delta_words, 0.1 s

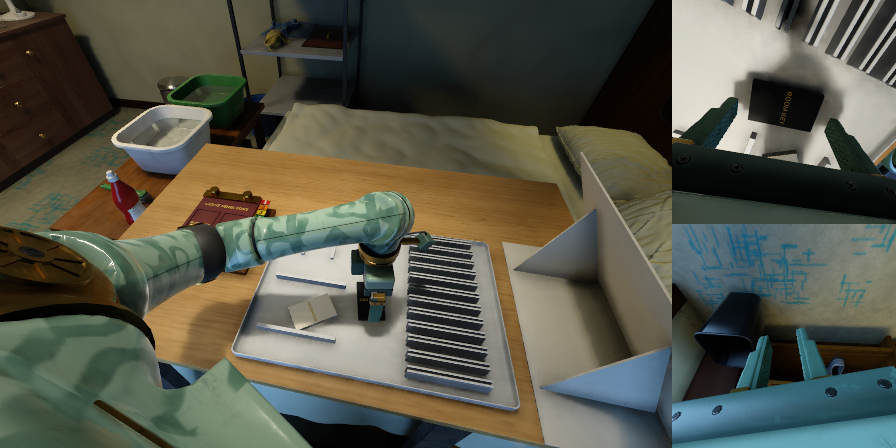R 313 905 -397, 38 91 -18, 4 18 98, 30. L 72 536 333, 0 100 0, 0 0 -100, 100. Base. Head 39 46. Camera 1360, 0 72 70, 100 0 0

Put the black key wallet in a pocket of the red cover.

L down 18 tipaway 0 E499500
